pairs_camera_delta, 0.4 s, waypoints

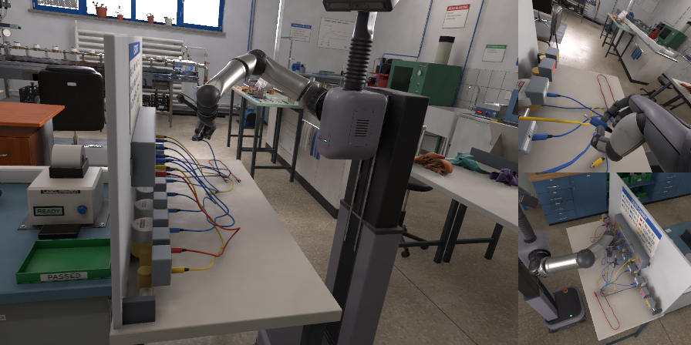R -213 -108 1241, -46 83 31, 35 -15 93, 2, tips 15 28 90, 16 47 92, 6 38 53, -9 36 47. Base. Camera 1352, 10 -94 -32

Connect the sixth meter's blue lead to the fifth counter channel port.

position x=-33 y=-15 z=-89 rotation rx=+3.1 ry=-17.3 rz=-3.5 grip=-2 thumb thumb_x=+2 thumb_y=+16 thumb_z=-9 index index_x=+3 index_y=-16 index_z=-11 middle middle_x=+0 middle_y=+0 middle_z=+1 ring ring_x=+0 ring_y=-1 ring_z=+1 | base forward=+0 left=+0 turn_left=+0.0
